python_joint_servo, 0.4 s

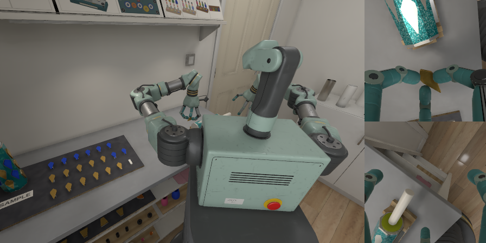R joints 96 25 -101 47 -95 79 -42, 727 -212 134, 29 23 -93, -72 -59 -37, 138, tips 0 -77 147, 67 39 147, -67 39 147. L joints 87 33 -75 100 -138 131 -111, 500 154 151, -1 1 -100, -65 -76 0, 20, tips 0 21 132, 14 -9 133, -14 -8 133. Torso joints 327. Base. Camera -335 196 659, 84 0 -54, 3 -100 5
right.servo_j([1.681, 0.430, -1.768, 0.820, -1.663, 1.373, -0.728])
right.gripper.move(0.138)
right.move_thumb(0.000, -0.077, 0.147)
right.move_index(0.067, 0.039, 0.147)
right.move_middle(-0.067, 0.039, 0.147)
left.servo_j([1.523, 0.572, -1.308, 1.747, -2.401, 2.292, -1.940])
left.gripper.move(0.020)
left.move_thumb(0.000, 0.021, 0.132)
left.move_index(0.014, -0.009, 0.133)
left.move_middle(-0.014, -0.008, 0.133)
torso.move(0.327)
base.move(0.000, 0.000, 0.000)

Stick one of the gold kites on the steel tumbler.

right.servo_j([1.688, 0.431, -1.769, 0.823, -1.663, 1.379, -0.727])
right.gripper.move(0.137)
right.move_thumb(0.000, -0.077, 0.146)
right.move_index(0.066, 0.039, 0.146)
right.move_middle(-0.066, 0.038, 0.146)
left.servo_j([1.551, 0.321, -1.397, 1.399, -2.366, 2.148, -2.286])
left.gripper.move(0.005)
left.move_thumb(0.000, 0.014, 0.128)
left.move_index(0.010, -0.003, 0.130)
left.move_middle(-0.011, -0.004, 0.131)
torso.move(0.324)
